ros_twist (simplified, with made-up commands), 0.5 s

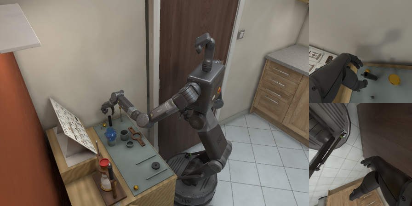R 92 -196 717, -81 -41 -42, 54 -26 -80, 96, tips 15 -12 123, 21 106 124, 4 106 125, -13 107 122, -28 104 102. L 620 312 922, 0 0 -100, -98 -19 0, 45, tips 15 -17 124, 24 -76 126, 6 -77 126, -10 -40 66, -21 -39 59. Base. Camera -422 1314 2055, 42 -68 -59, -85 -53 0

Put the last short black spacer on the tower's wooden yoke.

right_twist: {linear: {x: 0.000, y: 0.000, z: 0.000}, angular: {x: 0.00, y: 0.00, z: 0.00}}
right_gripper: {position: 0.096}
right_thumb: {thumb_x: 0.000, thumb_y: 0.000, thumb_z: 0.000}
right_index: {index_x: 0.000, index_y: 0.000, index_z: 0.000}
right_middle: {middle_x: 0.000, middle_y: 0.000, middle_z: 0.000}
right_ring: {ring_x: 0.000, ring_y: 0.000, ring_z: 0.000}
right_little: {little_x: 0.000, little_y: 0.000, little_z: 0.000}
left_twist: {linear: {x: -0.001, y: 0.002, z: -0.031}, angular: {x: 0.00, y: 0.00, z: 0.02}}
left_gripper: {position: 0.033}
left_thumb: {thumb_x: 0.000, thumb_y: -0.010, thumb_z: 0.000}
left_index: {index_x: -0.001, index_y: 0.011, index_z: 0.000}
left_middle: {middle_x: 0.002, middle_y: 0.012, middle_z: 0.000}
left_ring: {ring_x: 0.000, ring_y: 0.000, ring_z: 0.000}
left_little: {little_x: 0.000, little_y: 0.000, little_z: 0.000}
cmd_vel: {linear: {x: 0.000, y: 0.000}, angular: {z: 0.000}}
